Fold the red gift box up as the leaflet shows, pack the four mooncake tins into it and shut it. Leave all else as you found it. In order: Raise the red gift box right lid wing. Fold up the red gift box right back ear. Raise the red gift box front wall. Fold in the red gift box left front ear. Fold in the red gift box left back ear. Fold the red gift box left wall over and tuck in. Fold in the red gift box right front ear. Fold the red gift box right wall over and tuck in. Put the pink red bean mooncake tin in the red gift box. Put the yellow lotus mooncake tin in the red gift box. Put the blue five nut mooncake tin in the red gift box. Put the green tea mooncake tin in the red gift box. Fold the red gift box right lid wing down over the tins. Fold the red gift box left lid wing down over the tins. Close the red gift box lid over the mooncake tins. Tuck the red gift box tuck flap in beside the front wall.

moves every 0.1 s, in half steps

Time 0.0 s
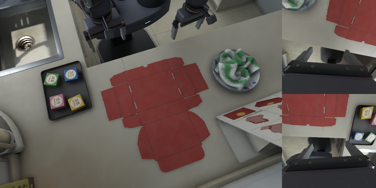C569 R472641353500600500411500455110e419569409 L549656378500600500411500455110e555570452

R500498503 L500498503
B504500506
B512499521
R502500499 B523499540
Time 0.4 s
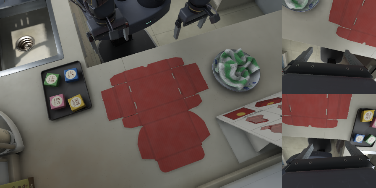C569 R477641351500600500412500452110e421569406 L553656379500600500412500452110e556570452

B532499553
B535500557
B532500552
B523500540
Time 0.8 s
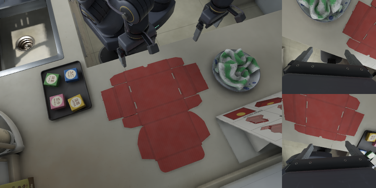C569 R501642339500600500421500439110e437569386 L572657379500600500421500439110e563570452

B511500519
hold
L497498503
hold
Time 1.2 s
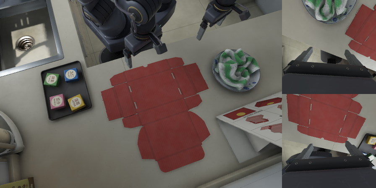C569 R504641339500600500422500437110e440569382 L574656380500600500422500438110e564570453

hold
hold
hold
hold
R500512453500506500460 L462502469495506497490
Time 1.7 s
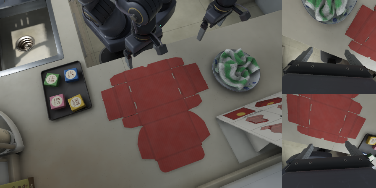C569 R504641338500600500422500437110e440569382 L574656379500600500422500438110e564570452

R502528405502514499460 L424506438489514493500
R501538378502518499460 L401510418485518491500
R499536379500518497500 L403508419484516493500
R500534381499516496460 L402506422484516493500
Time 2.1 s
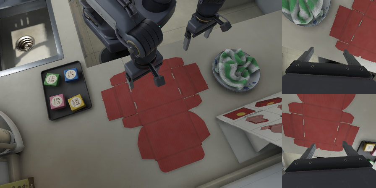C569 R504648316501600502416502446084e451571371 L557658365505600491416499446100e559571443

R502534382500516497465 L405508422484516493500
R503534381499516498500 L405508422484516493500
R503536381499518498500 L405508422485516491500
R502536379499518498500 L402506422485518491500
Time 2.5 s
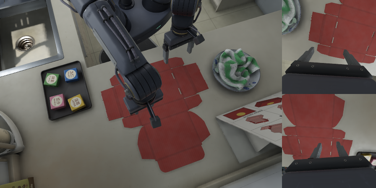C569 R504655291503600502410503457049e461580355 L537660348509598480410499456100e550574431

R503536384500518497500 L405510422484516493500
R503546397500514497500 L414522430485516494500
R503558415499512498500 L427538443488512495500
R503570443499508498500 L451558463492508496500
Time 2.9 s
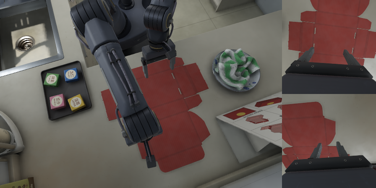C569 R504665269504600503406505467049e470597339 L519665334511595470406500467100e539579419

R503572472 L475566482496504498500
R502546493497502500500 L492546496497502500500
R501516502
L503498503
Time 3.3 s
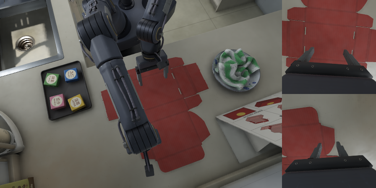C569 R505676266505600502405505469049e471602336 L515675331511594468405500468100e535583415

hold
R501498502
hold
hold
L501496504
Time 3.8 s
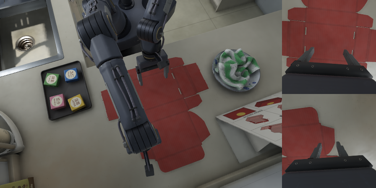C569 R505676265505600501405505469049e471603336 L515674331511594468405500468100e535583415

hold
hold
hold
R500518500 L500520500
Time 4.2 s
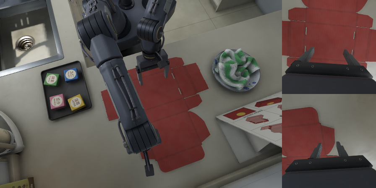C569 R505676265505600501405505469049e471602336 L515674331511594467405500468100e535583415

R500538497 L500538497
R499546496 L501544494
R500534497498500501500 L502534496
R498524501500500503500 L502526499
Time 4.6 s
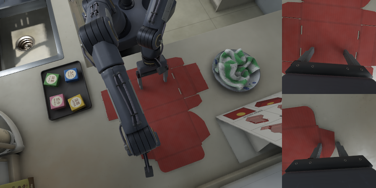C569 R505684264504600501405504469049e472606334 L516683330511594468405500468100e534586411

R501520504498500504500 L501522502
R501518504
hold
hold
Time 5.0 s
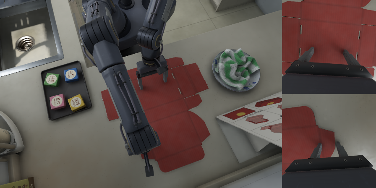C569 R505684264504600500405504469049e472606334 L516683330511594467405500468100e534586411

Re496512493
Re484514490
Re476516486
Re475518485
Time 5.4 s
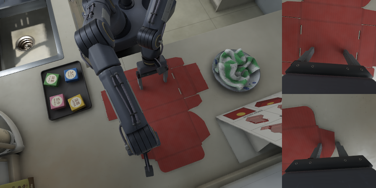C569 R505684264504600500405504469049e469608332 L516683330511594467405500468100e534586411

Re476520483
Re477522485
Re479524484
Re479526484
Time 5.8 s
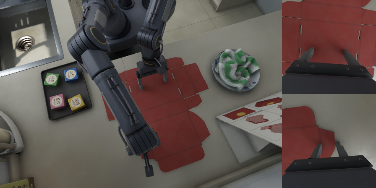C569 R505684264504600500405504469049e463611330 L516683330511594467405500468100e534586411

Re476530483
R501518504501500504496 L501516502
R500518503e492520491 L501518502
hold
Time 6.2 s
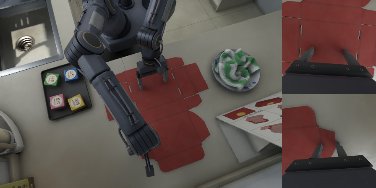C569 R505684264504600501405504469045e460614328 L516683330511594467405500468100e534586411

R497518503499500506496 L501520502
hold
R497518503499500506496
R497518503499500508500
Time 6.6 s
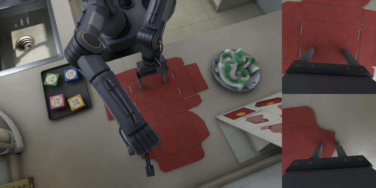C569 R505684264503600500405503469044e459615328 L516683330511594467405500468100e534586411

R497514503496500517500
R498512504492500528500
R500508503489500537506
R500506503487500544500
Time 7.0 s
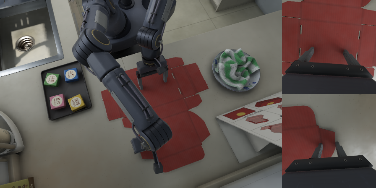C569 R505683264485599494406484469043e466613329 L516683330511594467405500468100e534586411

R500504503487500544500
R500502503486500545506
R501502504487500544500
R501502504487500547506
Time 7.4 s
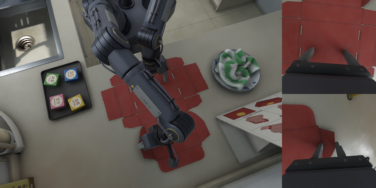C569 R506680264456588485416453473038e479614331 L516683330511594467405500468100e534586411

R502502506487500544500
R504498505491498530506
R494490502505498491500
R484486500520500452500
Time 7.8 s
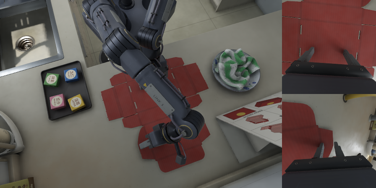C569 R505679265450585483420447473034e486617333 L516683330511594467405500468100e534586411

R479492497524500431500
R483506496526500427500 L500520500
R489516496525500430500
R493518498522500435500
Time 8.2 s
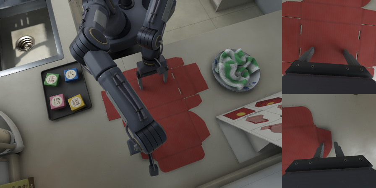C569 R503681264497600500405497468034e464612329 L516683330511594467405500468100e534586411

R498516501515500449500
R503512503511500463500
R511506504510500474500
R512498505511500475500
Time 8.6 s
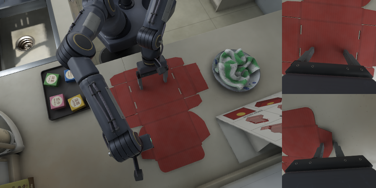C569 R504683264522597508408524469034e453615328 L516683330511594467405500468100e534586411

R509488505512500467500
R507482505516500456500
R508480504515500452500
R512486505514500455500
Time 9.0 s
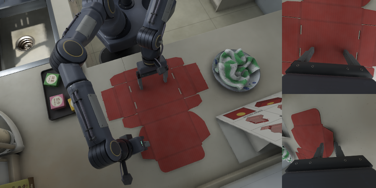C569 R505679264550585516420553473035e445621326 L516683330511594467405500468100e534586411

R514490507512500467500
R514496507509500480500
R512500505504500489500
hold
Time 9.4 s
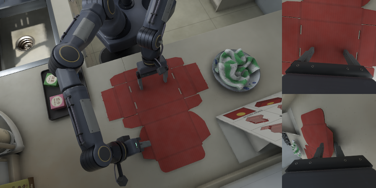C569 R506679265561576520427564476035e442626325 L516683330511594467405500468100e534586411

hold
R503500503500500500465
hold
R504500505
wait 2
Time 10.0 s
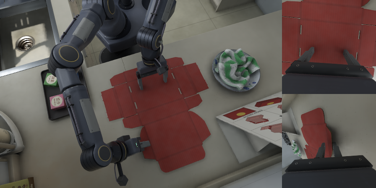C569 R506679265561576520428565476018e441626325 L516683330511594467405500468100e534586411

hold
hold
hold
hold
hold
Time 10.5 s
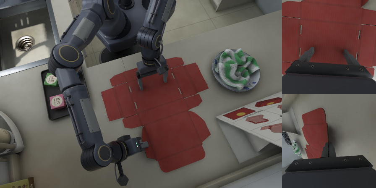C569 R507679265562576521428565476002e442626325 L516683330511594467405500468100e534586411

R497494503507500489500
R493486504512500474500
R491476508515500465500
R489468515512500464500e460534502
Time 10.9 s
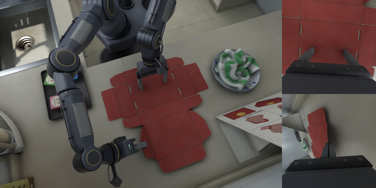C569 R506676265575562524442579480002e438630325 L516683330511594467405500468100e534586411

R488464520508498462500 L503520500
R489462527505496459500
R488462536504486458500
R488462546503476459500
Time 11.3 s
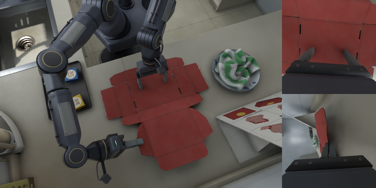C569 R503670268589539524467591476002e427636327 L515683330510594468405500469100e534586411

R489462553495464460500
R489460556485458463500
R489464559473454468500
R487466563463452471500
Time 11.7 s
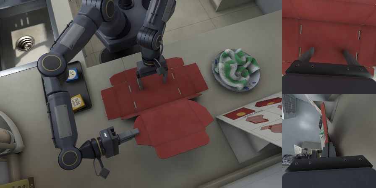C569 R499662276589522540498589455002e425641327 L515683330510594468405500469100e534586411

R485470567453454474500
R484476572446458475500
R483482576440462477500
R483492576439468480500e449484526
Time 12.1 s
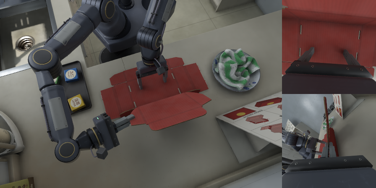C569 R495656288583524550527562426002e419638331 L515683330510594468405500469100e534586411

R483502576438474481500
R483510574438478481500
R483516568440482484500
R487520560446488488500
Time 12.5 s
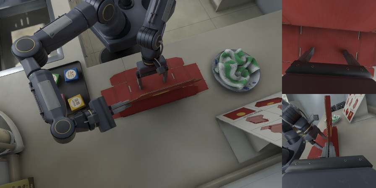C569 R491656301583531546542520411002e405636340 L515683330511594467405500469100e534586411

R491520546458492493500
R497516531470496499500 L504518499
R500504518473498499500 L503514500
R502492509470502499500 L501510502
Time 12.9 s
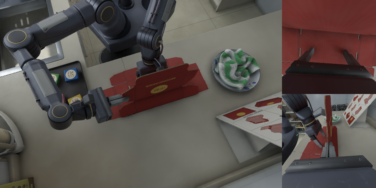C569 R490656306585535539543495410002e397636347 L515683330511594467405500469100e534586411

R497482497476506499500 L493508504
R492478484490510503500 L481508508
R484480461521512513500 L463508515
R481488443553514524500 L454508520
